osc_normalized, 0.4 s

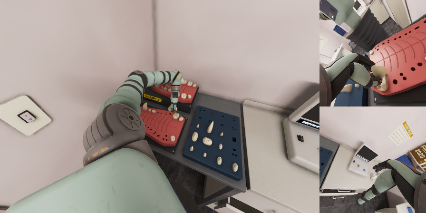R 429 -171 624, 0 0 -100, 100 0 0, 81, tips 13 -10 103, 18 89 104, 3 90 105. L 387 478 87, 1 -1 -100, 55 83 0, 26, tips 13 -20 104, 20 -58 105, 6 -58 105. Base. Head 58 44. Camera 37 72 607, 38 62 -69, 85 -52 0

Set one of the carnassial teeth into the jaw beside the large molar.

[0.000, 0.000, 0.000, 0.000, 0.000, 0.000, -1.00, 0.000, 0.000, 0.000, 0.000, 0.000, 0.000, 0.000, 0.000, 0.000, -0.058, 0.167, -0.152, -0.007, 0.002, -0.132, 0.73, 0.000, 0.000, 0.000, 0.000, 0.000, 0.000, 0.000, 0.000, 0.000, 0.000, 0.000, 0.000, 0.000, 0.000]
